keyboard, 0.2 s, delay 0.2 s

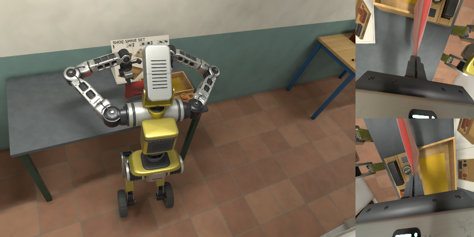R 86 1130 1232, -14 99 -5, -36 0 93, 2. L -111 1129 1153, 13 99 4, 37 -1 -93, 2. Base. Camera 1337, 13 77 62, 99 -17 0

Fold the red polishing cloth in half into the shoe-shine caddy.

R> d38 w22 x1 L> d38 w20 q1 x2
